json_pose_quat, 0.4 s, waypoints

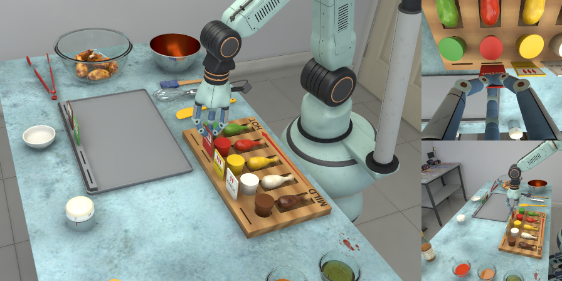R 353 47 107, 5 1 -100, 52 85 3, 0, tips 0 -5 147, 6 4 146, -9 6 147. Base. Camera 822 978 871, -36 -71 -61, -91 41 7
{"arm": {"position": [0.353, 0.047, 0.107], "rotation": [0.021, 0.273, 0.962, 0.011], "gripper": 0.000, "thumb": [0.000, -0.005, 0.147], "index": [0.006, 0.004, 0.146], "middle": [-0.009, 0.006, 0.147]}, "base": [0.000, 0.000, 0.000]}

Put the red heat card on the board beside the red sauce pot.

{"arm": {"position": [0.352, 0.044, 0.105], "rotation": [0.042, 0.272, 0.961, 0.014], "gripper": 0.004, "thumb": [0.000, 0.008, 0.139], "index": [-0.009, -0.005, 0.136], "middle": [0.009, -0.007, 0.134]}}
